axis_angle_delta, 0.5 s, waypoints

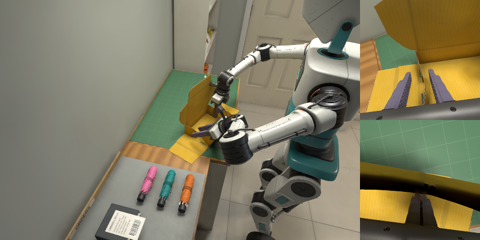R 481 -66 16, 11 -2 -99, -15 -99 0, 2. L 497 154 59, 75 -13 -64, -17 -99 0, 44. Base. Camera 215 923 851, 34 -67 -66, -89 -46 1

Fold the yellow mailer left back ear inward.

right position: -0.1 0.0 -0.9; rotation: -0.11 0.82 0.56 0.8; gripper: 0.4
left position: 0.0 0.0 -0.1; rotation: -0.03 -1.00 -0.07 0.1; gripper: 3.0
base: 0.0 0.0 0.0
